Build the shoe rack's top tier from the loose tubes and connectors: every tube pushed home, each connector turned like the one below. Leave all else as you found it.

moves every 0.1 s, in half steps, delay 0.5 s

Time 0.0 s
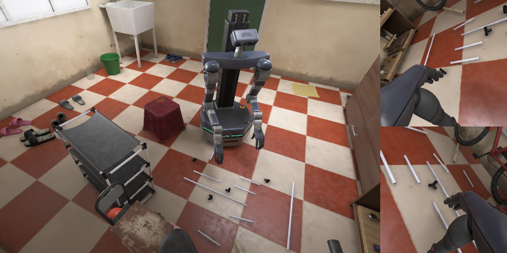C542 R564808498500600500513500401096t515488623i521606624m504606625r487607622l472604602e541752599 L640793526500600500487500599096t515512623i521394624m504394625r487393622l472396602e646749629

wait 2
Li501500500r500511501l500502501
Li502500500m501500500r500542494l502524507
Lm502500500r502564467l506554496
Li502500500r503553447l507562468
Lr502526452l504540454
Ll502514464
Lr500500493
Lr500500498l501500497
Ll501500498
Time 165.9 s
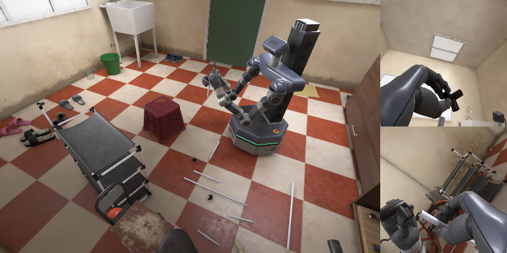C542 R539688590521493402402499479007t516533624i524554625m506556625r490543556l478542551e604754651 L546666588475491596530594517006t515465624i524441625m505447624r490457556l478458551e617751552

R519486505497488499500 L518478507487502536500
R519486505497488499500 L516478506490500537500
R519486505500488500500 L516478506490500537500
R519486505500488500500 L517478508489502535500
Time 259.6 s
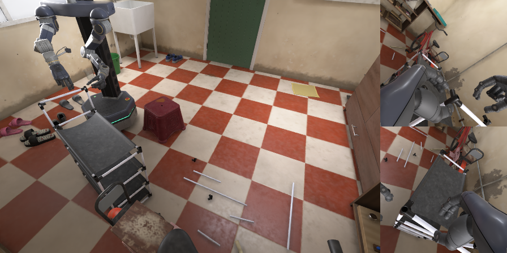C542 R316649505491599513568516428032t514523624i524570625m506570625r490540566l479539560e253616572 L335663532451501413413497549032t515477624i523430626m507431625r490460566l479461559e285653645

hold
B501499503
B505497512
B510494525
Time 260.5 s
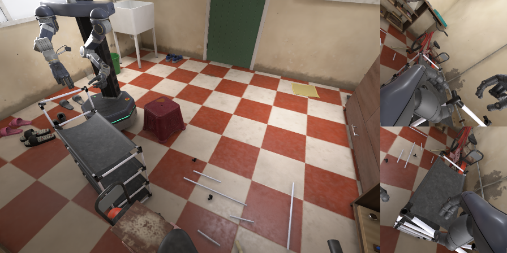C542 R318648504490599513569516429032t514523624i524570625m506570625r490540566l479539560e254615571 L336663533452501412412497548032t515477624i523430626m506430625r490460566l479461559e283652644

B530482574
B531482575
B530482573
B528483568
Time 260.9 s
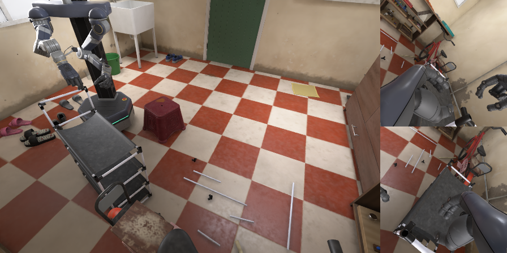C542 R333649502489599511578516440032t514523624i524570625m506570625r490540566l479539560e261615559 L348663533465501406406497535032t515477624i523430626m506430625r490460566l479461559e280652636

B526485562
B522487554
B517489543
B512492531
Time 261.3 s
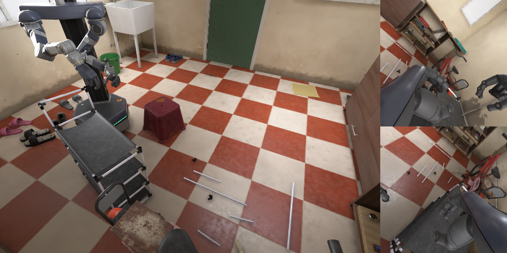C542 R358649504487599508590516459032t514523624i524570625m506570625r490540566l479539560e275615543 L365663537487501401401497513032t515477624i523430626m506430625r490460566l479461559e276652622

B508495519
hold
hold
hold
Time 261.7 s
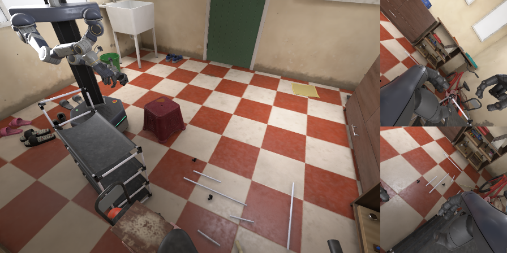C542 R376649509485599506596516475032t514523624i524570625m506570625r490540566l479539560e289615532 L378663543504501400400497496032t515477624i523430626m506430625r490460566l479461559e275652610

hold
hold
hold
hold
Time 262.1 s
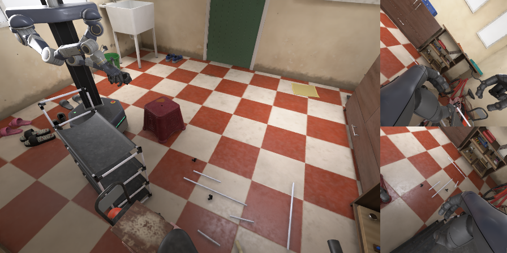C542 R385649512485599505597516483032t514523624i524570625m506570625r490540566l479539560e295615529 L384663546512501401401497488032t515477624i523430626m506430625r490460566l479461559e276652606

R505478511513498490500t501499500i500501500m500501500 L527486521t500501500i500499500m500499500
R513458520525498483500 L556472539
R517450523530496478500 L568468547e560548507
R517452525530496478500 L565470546e564550523
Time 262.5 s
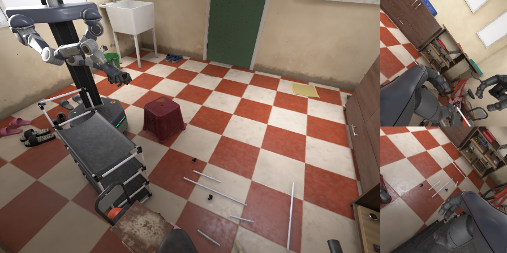C542 R385649512485599505597516483032t514523624i524570625m506570625r490540566l479539560e294615529 L384663546512501401401497488032t515477624i523430626m506430625r490460566l479461559e276652606

R517452523530498478500 L565470546e571552539
R515452524532496478500 L565468544e575546538
R514452522532496478500 L565468546e578540541
R512448519530498478500 L565470546e581534548
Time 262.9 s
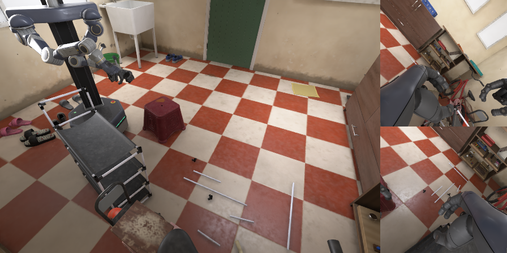C542 R387644515491599514598511485033t515523624i524571625m506571625r490540566l479539560e294614529 L390660551512501401401497488033t515477624i523429626m506429625r490460566l479461559e281657607

R508442514529498477500 L565468546
R504436509528498475500 L565466546
R502432504528498475500 L565468544
R501430502528498475500 L559470542
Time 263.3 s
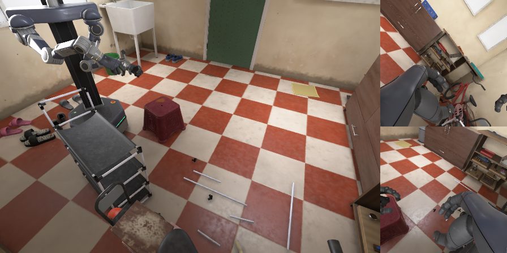C542 R391634521506593537599498489034t515522624i524571625m506571625r490540566l479539560e294614529 L404654560512501401401497488034t515478624i524429626m506429625r490460566l479461559e296667614

R500428500528498475500 L548472536502500499500
R498428501528498475500 L534474524504502498500
R495428498528498475500 L512478508512506497500
R493428494528498475500 L491482493521512493500
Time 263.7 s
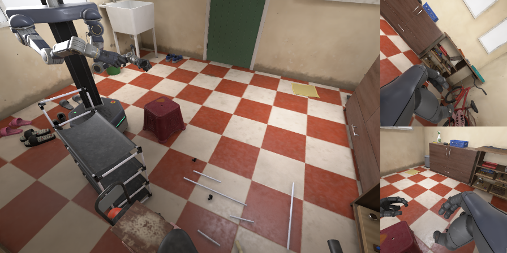C542 R394623524518582554598485489034t515522624i524571625m506571625r490540566l479539560e294614528 L417648569512501401401497488034t515478624i524429626m506429625r490460566l479461559e313673624

R489426489528500475500 L473486483525514492500
R484426483527500476500 L464490476525514493500
R477426477526500474500 L458490472525514493500
R474424474528500473500 L458490472525516492500
